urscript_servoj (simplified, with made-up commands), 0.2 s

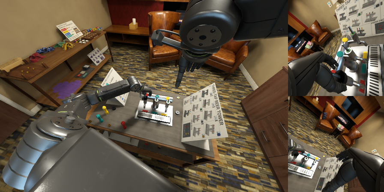R joints 149 9 -111 110 106 -67 94, 407 57 570, 0 0 -100, 100 0 0, 81, tips 13 -10 103, 18 89 104, 3 90 105, -11 90 102, -24 88 86. L joints 30 52 -42 102 49 -56 14, 528 249 214, -1 1 -100, -92 39 1, 49, tips 12 -5 105, 19 -67 106, 5 -67 106, -8 -35 48, -19 -35 44. Torso joints 928. Base. Camera 119 40 773, 56 32 -77, 49 -87 0
right: servoj([2.6057, 0.1519, -1.9421, 1.9214, 1.8530, -1.1667, 1.6384])
right: rq_move(0)
right: set_thumb([0.013, -0.010, 0.103])
right: set_index([0.018, 0.089, 0.104])
right: set_middle([0.003, 0.090, 0.105])
right: set_ring([-0.011, 0.090, 0.102])
right: set_little([-0.024, 0.088, 0.086])
left: servoj([0.5149, 0.9076, -0.7265, 1.7811, 0.8526, -0.9775, 0.2390])
left: rq_move(99)
left: set_thumb([0.012, -0.005, 0.105])
left: set_index([0.019, -0.067, 0.106])
left: set_middle([0.005, -0.067, 0.106])
left: set_ring([-0.008, -0.035, 0.048])
left: set_little([-0.019, -0.035, 0.044])
set_torso([0.928])
set_base([0.000, 0.000, 0.0000])

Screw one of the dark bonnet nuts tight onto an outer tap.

right: servoj([2.6042, 0.1509, -1.9426, 1.9188, 1.8530, -1.1666, 1.6369])
left: servoj([0.5470, 0.8822, -0.7309, 1.7171, 0.8757, -0.9702, 0.1938])
left: rq_move(77)
left: set_thumb([0.013, -0.003, 0.105])
left: set_index([0.019, -0.073, 0.106])
left: set_middle([0.005, -0.072, 0.106])
left: set_ring([-0.008, -0.034, 0.051])
left: set_little([-0.018, -0.033, 0.048])
set_base([0.000, 0.000, -0.0002])
